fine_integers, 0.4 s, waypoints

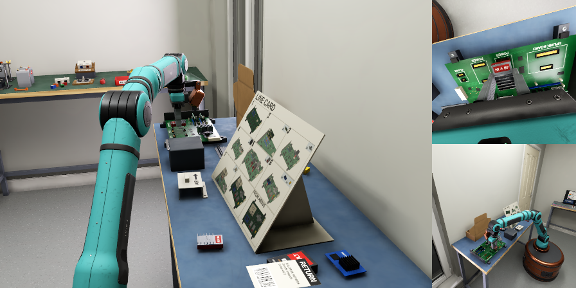R 136 906 921, 0 -1 -100, -25 97 -1, 36. Base. Camera 399 -696 1422, -7 94 -35, 100 6 -2
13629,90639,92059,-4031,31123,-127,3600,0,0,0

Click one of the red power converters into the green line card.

13582,91097,91218,-3929,31197,-81,2613,28,-73,0
